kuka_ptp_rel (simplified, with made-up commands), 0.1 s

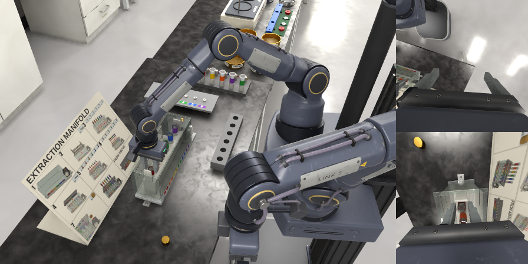R joints -26 66 -7 69 -15 54 138, 550 19 131, 0 0 -100, 97 -25 0, 28. L joints -9 -12 -32 95 -25 87 -23, 281 450 431, 0 0 -100, 0 100 0, 110. Torso joints 572. Base. Camera 334 807 1115, 5 -70 -71, -100 -8 0

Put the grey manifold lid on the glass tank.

R: PTP_REL {A1 -0.44, A2 -1.52, A3 -0.02, A4 -0.16, A5 0.27, A6 1.73, A7 -0.25}
